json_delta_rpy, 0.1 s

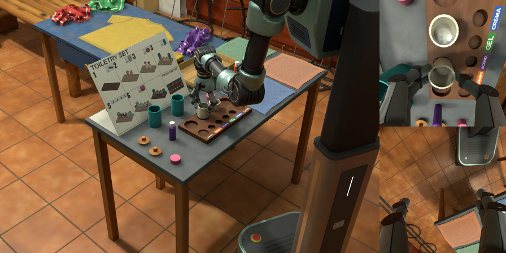R 294 -399 204, 0 0 -100, 0 100 0, 126, tips 0 -75 146, 12 74 147, -12 74 147. L 419 271 69, -1 0 -100, -90 -43 0, 40, tips 0 29 145, 12 -29 146, -12 -28 146. Base. Camera -974 910 1117, 74 -31 -60, -38 -93 1

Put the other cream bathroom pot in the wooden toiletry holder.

{"left": {"position": {"x": -0.4, "y": 0.0, "z": -1.0}, "grip": 0.20}}
